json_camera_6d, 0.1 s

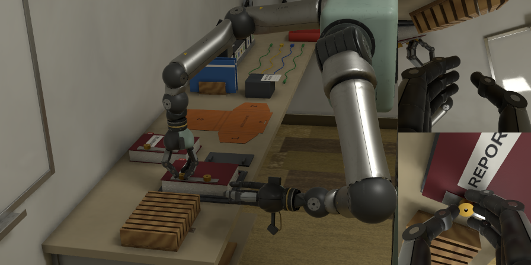R -55 123 2041, 6 93 36, 97 -14 20, 17, tips 0 -16 144, 23 10 144, 0 19 147, -23 9 144. L 89 162 1759, -89 -5 46, -46 0 -89, 15, tips 0 18 144, 23 -15 146, 0 -15 146, -23 -15 146. Base. Camera 956, -6 -92 -38
{"right": {"position": [-0.055, 0.123, 2.041], "rotation": [-0.234, -0.341, 0.910, 0.970, -0.143, 0.196], "gripper": 0.017, "thumb": [0.000, -0.016, 0.144], "index": [0.023, 0.010, 0.144], "middle": [0.000, 0.019, 0.147], "ring": [-0.023, 0.009, 0.144]}, "left": {"position": [0.089, 0.162, 1.759], "rotation": [-0.048, 0.999, 0.020, -0.455, -0.004, -0.890], "gripper": 0.015, "thumb": [0.000, 0.018, 0.144], "index": [0.023, -0.015, 0.146], "middle": [0.000, -0.015, 0.146], "ring": [-0.023, -0.015, 0.146]}, "base": [0.000, 0.000, 0.000]}

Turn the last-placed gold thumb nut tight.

{"right": {"position": [-0.054, 0.123, 2.041], "rotation": [0.276, -0.368, 0.888, 0.960, 0.050, -0.277], "gripper": 0.003, "thumb": [0.000, -0.013, 0.143], "index": [0.023, 0.013, 0.145], "middle": [0.000, 0.012, 0.145], "ring": [-0.023, 0.012, 0.145]}, "left": {"position": [0.089, 0.162, 1.759], "rotation": [-0.048, 0.999, 0.020, -0.455, -0.004, -0.890], "gripper": 0.015, "thumb": [0.000, 0.018, 0.144], "index": [0.023, -0.016, 0.146], "middle": [0.000, -0.015, 0.146], "ring": [-0.023, -0.016, 0.146]}, "base": [0.000, 0.000, 0.000]}
